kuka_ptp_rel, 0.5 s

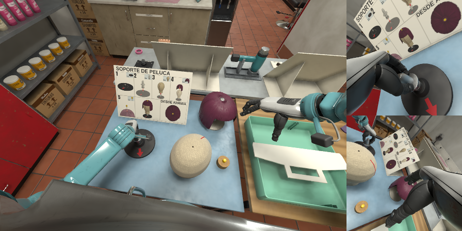R joints 41 64 -39 129 69 -68 9, 400 -217 326, 0 0 -100, 71 70 0, 96, tips 15 -12 123, 21 106 124, 4 106 125. L joints 0 23 -23 110 -10 -74 55, 404 249 90, 1 -1 -100, -92 -40 0, 22, tips 15 -28 125, 22 -66 126, 4 -65 126. Torso joints 403. Base. Head 10 54. Camera 111 13 710, 58 10 -81, 17 -98 0

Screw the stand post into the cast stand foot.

R: PTP_REL {A1 -0.15, A2 0.17, A3 0.05, A4 0.15, A5 -0.02, A6 0.15, A7 0.04}
L: PTP_REL {A1 6.44, A2 -8.41, A3 -2.46, A4 -7.44, A5 -11.54, A6 -18.30, A7 23.81}
L: GRIP(3.8)
L: SET_thumb({thumb_x 0.7, thumb_y -5.5, thumb_z -1.7})
L: SET_index({index_x -0.7, index_y 4.9, index_z -1.4})
L: SET_middle({middle_x 0.7, middle_y 3.1, middle_z -1.1})
